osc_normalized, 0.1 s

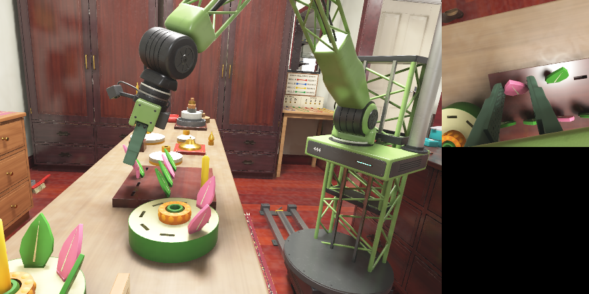R 999 57 881, 30 -13 -95, -43 -91 -1, 35. Base. Camera 1169 643 1077, -55 -79 -25, -83 56 7

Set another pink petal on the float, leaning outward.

[0.035, 0.135, 0.041, 0.013, -0.017, 0.101, 0.34, 0.000, 0.000, 0.000]
